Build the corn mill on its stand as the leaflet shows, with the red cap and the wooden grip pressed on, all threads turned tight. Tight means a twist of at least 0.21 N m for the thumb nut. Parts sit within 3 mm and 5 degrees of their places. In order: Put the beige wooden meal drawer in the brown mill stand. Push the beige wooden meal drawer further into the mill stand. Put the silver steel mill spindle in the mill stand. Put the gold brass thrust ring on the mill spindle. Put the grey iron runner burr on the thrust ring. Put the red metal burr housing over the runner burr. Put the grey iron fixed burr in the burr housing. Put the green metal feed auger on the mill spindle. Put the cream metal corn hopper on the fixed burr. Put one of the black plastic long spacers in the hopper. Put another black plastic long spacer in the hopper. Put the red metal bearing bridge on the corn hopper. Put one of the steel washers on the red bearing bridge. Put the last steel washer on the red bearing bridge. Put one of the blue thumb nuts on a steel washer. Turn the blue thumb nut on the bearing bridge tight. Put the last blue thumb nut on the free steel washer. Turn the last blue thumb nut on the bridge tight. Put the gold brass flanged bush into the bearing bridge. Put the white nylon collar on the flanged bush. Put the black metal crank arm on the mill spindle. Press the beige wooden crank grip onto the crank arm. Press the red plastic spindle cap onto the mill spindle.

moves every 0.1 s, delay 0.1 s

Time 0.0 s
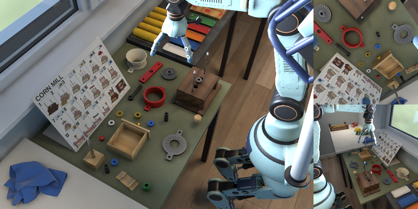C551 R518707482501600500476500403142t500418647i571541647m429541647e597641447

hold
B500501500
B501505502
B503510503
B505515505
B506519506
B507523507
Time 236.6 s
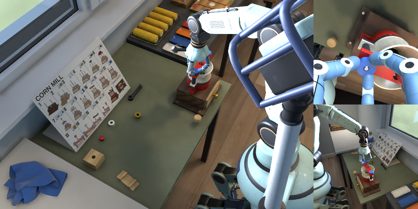C551 R542743488502600501556497583021t500482644i519503644m486513644e587641426

R501500500501513500500
R501500501501518500500t501522487i462497476m525474477
R501500501500519501500t501522487i461499476m525473477
R501500500500518501500t501522487i461501476m524471477
R500500500500500500500t501522487i460502475m523469476
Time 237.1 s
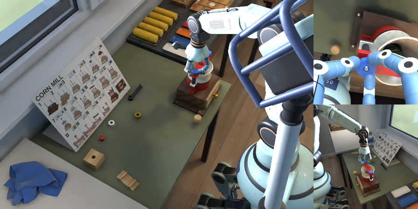C551 R542743489502600502574498567021t500483644i518501643m487515644e587641426

Rt501522487i460503475m522468476
R501500500t501522487i460503475m522468476
Rt502522488i460503475m523468476
Rt502521488i460504475
Rt502520488i461503475m523469476
R501500500500497500500t501510495i478500490m513483491
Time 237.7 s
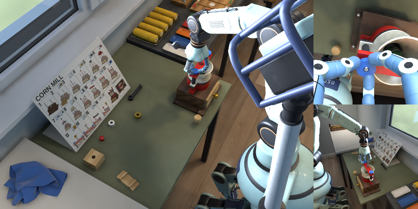C551 R542743489502600501573498568021t500483644i517502644m486514645e587641426

R501500500500491500500t500499500i500500501m500500501
R501500500500491500500t500498500i502501500m499501500
R501500500500495500500t500496500i503502500m497502500
Rt500493501i506508500m492503500
Rt500490502i508509502m490502501
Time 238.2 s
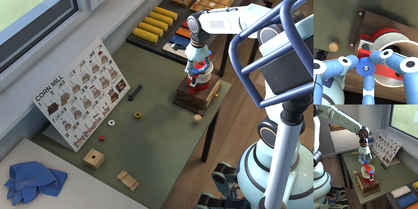C551 R542743489502600502565497576027t500479644i521503644m483515645e587641426

Rt500493502i506511502m492500501
Ri503507502
Ri499504501m498498501
R499491499t500503499i495499499m503497499
R498477499t500513496i483491493m516490494
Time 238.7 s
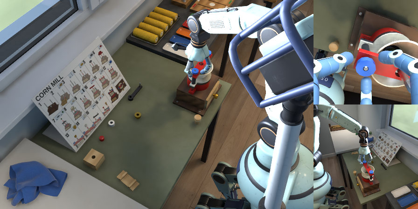C551 R542742489502600501565497576044t500471646i526515647m474515646e587641426

R485479493t500505499i493496498m507496498
R465494485500501500500t500513495i483490492m517490492
R452513483499501500500t500494503i507504504m493504504
R450528485499501501500
R451537486499502501500
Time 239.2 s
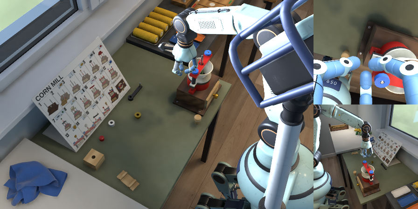C551 R526740482502600501566497575020t500480644i514508643m486509643e584642427

R451539485
R450538485500501502500m498501500
R450536485499502502500
R450536484
R450537483500501502500
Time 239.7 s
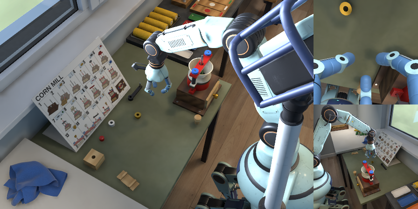C551 R500760474502600500568499573037t500473647i522513647m477513646e565652435

R456539485500501502500
R466540489
R478536494500501501500
R490528497
R497517499
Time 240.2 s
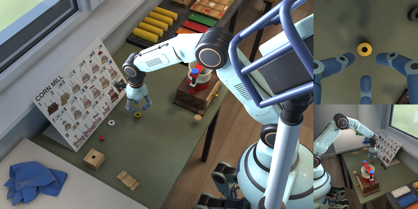C551 R481778468501600500570499572037t500473647i522513647m477513646e546667438

R499507500
R500502500
hold
hold
R500505500
R500512500499500500500
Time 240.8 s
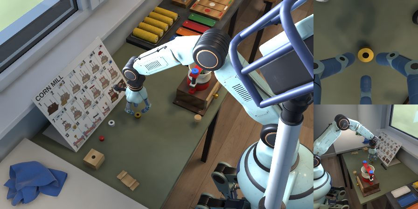C551 R481782468500600500570500572037t500473647i522513647m477513646e545669439

R501517500
R501518500
R500516500
R500512500
R500507500
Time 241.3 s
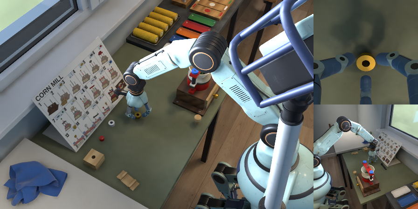C551 R481791468501600499570500572037t500473647i522513647m477513646e542673441

hold
hold
Rt500508500i494497500m506496500
Rt500512500i490494500m510494500
Rt500512500m510494500
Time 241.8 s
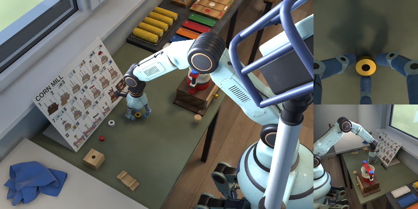C551 R481792468500600499570500572031t500477647i521512647m479512647e541674441

Rt500502498i496498498m503498498
Rt500506495i491495494m509495494
Rt500511493i485491490m514491490
Rt500512494i484491491m515492491
Ri485491492m514492493
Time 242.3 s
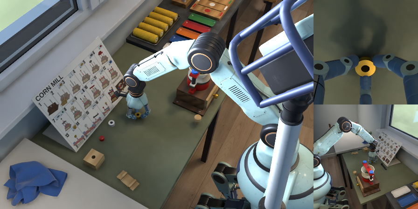C551 R481792468500600499570500572024t500480646i517510646m483510646e541674441

Rt500510496i488493494m511494495
Rt500508497i491495496m509495496
hold
R500496500
R502484501i490494495
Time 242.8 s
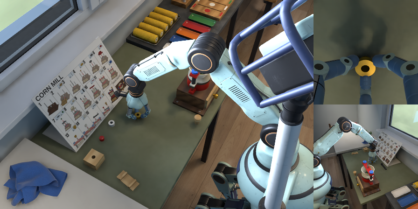C551 R481792468500600499570500572024t500480646i517510646m483510646e541674441

R506470503
R519460510
R533457517t500509496i489493494m511494495
R541458520t500511495i487492493m512493493
R544460522500501500500t500512494i485492492m514492492
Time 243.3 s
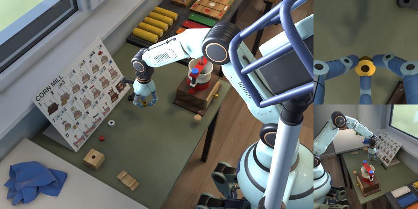C551 R491774473500600500570501572024t500480646i517510646m483510646e551663439

R545460523t500512495m514492493
R545460523
R544458523t500511495i486491492
R541458524
R541457524
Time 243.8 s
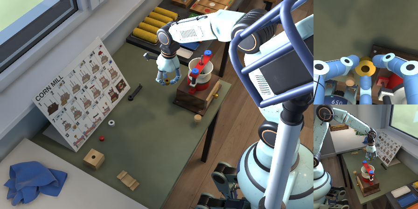C551 R515751486499600499570501571023t500481646i517510646m483510646e571649436

R542458524
R545462523
R548464522
R546469520500500500500
R539476517
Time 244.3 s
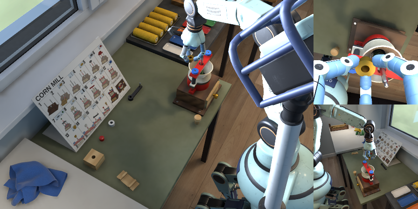C551 R539730498499600499570502571023t500481646i517509646m483510646e585642430

R528489513
R518499509
R509502504
hold
R500500500
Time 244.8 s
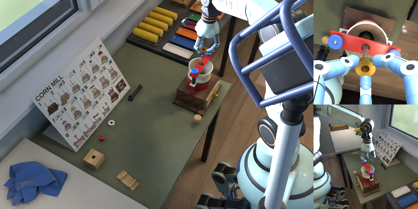C551 R550726503499600499570502571023t500481646i517509646m483510646e588641429

hold
R500501501
R499504501500500499500
R499507500
R499510500499500499500
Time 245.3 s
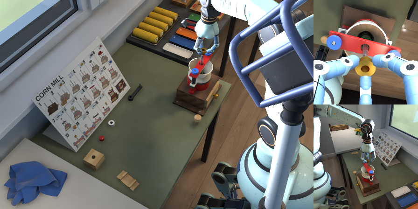C551 R550728503500600499570501571023t500481646i517509646m483510646e588641429

R500512500i486492493m514491493
R500513500
R500512500
R500512499
R500512499
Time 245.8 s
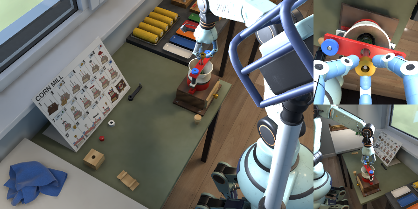C551 R550734503500600498570501571023t500481646i517510646m482510646e587642432

R500512500
R500512500
R500511500
R500510500
R501509500
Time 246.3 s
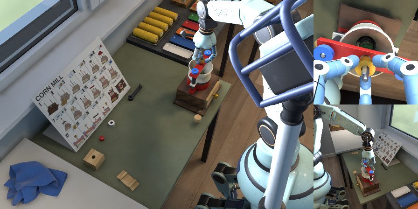C551 R550741503500600498570501571023t500481646i517510646m482510646e585643433

R500508500t500508497i490494495m510494495
R500506500t500502499i497498499m503498498
Rt500498500i502501501m499501500
Rt500496500i504502501m498502500
hold
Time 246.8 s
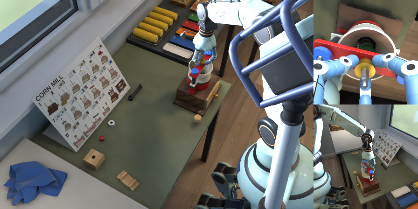C551 R550743503500600499570501571025t500480646i517510646m481510646e585643434

hold
R500500500
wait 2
R500498500i501501500
R501496499501500500500
R501495499i501501500m499500500
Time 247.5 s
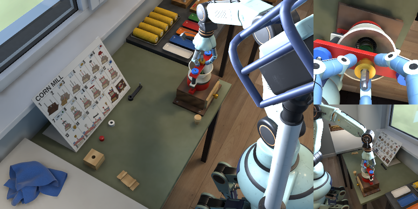C551 R550743503500600499570501571031t500477646i520512646m480512646e585643434

R501495499t500499501m499501501
Ri501501501
Rt500499501
Rt500505500i496498500m505497500
Rt500503499i498499499m502499499
Rt500508497i490494496m510494496
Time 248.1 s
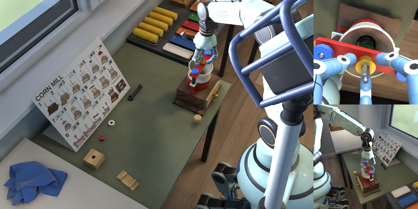C551 R551741503500600499570500571032t500476647i521512647m479512647e586643433

Rt500501500i499499500m504498500
Rm500500501
Rt500507497i491495496m508495496
Rt500515493i482490490m517490490
Rt500513494i484491491m515491491
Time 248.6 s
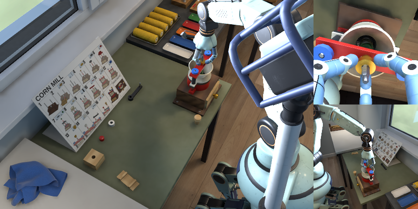C551 R551741503500600499570500571026t500479646i519511646m483510646e586643433

hold
Ri486491493
hold
hold
hold
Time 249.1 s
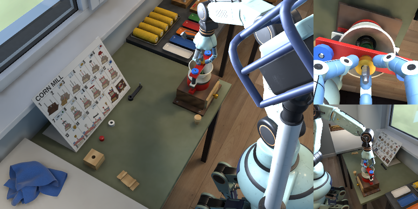C551 R551741503500600499570500571023t500480646i517510645m484510645e586643433

hold
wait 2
R500501499
R500502500
R500503500
R500503500
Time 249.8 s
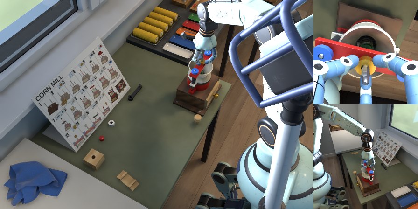C551 R551742503500600499570500571023t500480646i517510645m484510645e586643433

R500504500m512491493
R500504500
R499503501
hold
R500500500t500515493i483489490m516489490
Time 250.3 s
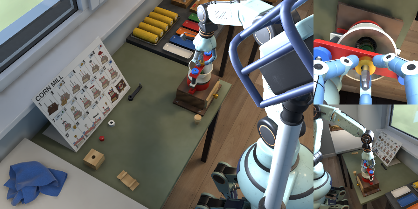C551 R550743503500600499570500571023t500480646i517510645m484509645e585643434

hold
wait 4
Rt500509496i490493495m510493495
R500499500t500502499i498499499m502499499
Rt500498500i501501500m499501500
Rt500497500i503502500m497502500
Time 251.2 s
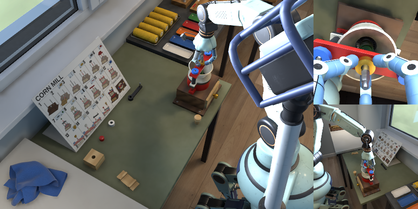C551 R550743503500600499570500571024t500479646i518510645m483509645e585643434

hold
hold
Rt500499500m498501500
R500498500i501500501m498501501
R500488499t500498501m498501501
R498477498i501501501
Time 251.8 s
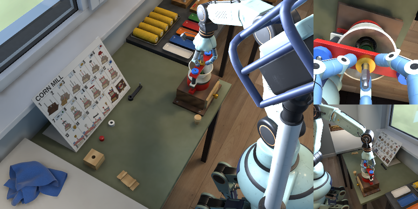C551 R550743503500600499570500571031t500476646i520512646m480511645e585643434

R493474493
R486477488
R479486486500499499500i501500500
R473496487500498500500
R468505488500498500500
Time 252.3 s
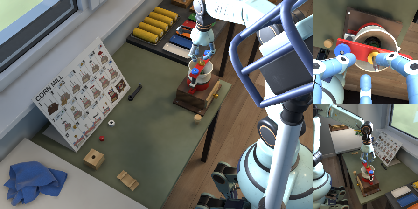C551 R545732498501600500570500572034t500475647i521513647m479512646e587641429

R465511489500498500500
R458517487500498501500
R454522484500497501500
R452525481500496500500
R453527477500496500500
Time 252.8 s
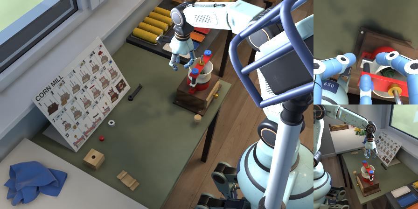C551 R526737492501600500567499574034t500475647i522513647m479512646e579645432

R451525475500496501500
R449523475500495501500
R448521475500495501500
R448520476499496501500
R448519476499496502500
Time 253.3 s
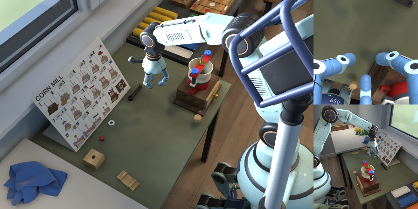C551 R497752477502600501560498580034t500475647i522513647m479512646e563653436

R448519476500495502500
R450520477500495501500
R449522477500496501500
R451527479500497501500
R455533481500497501500
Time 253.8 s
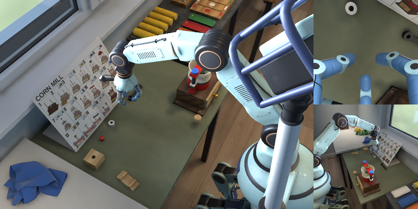C551 R469762464501600500553499585034t500475647i522513647m479512646e543669435

R466537488500497501500
R477538493500498501500
R487531498500498501500
R494523501
R498511501
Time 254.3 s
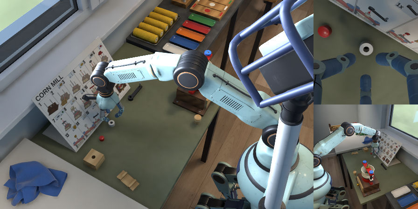C551 R452781457502600500549499587034t500475647i522513647m479512646e529689434

R500504501
hold
hold
R500507500
R500515500
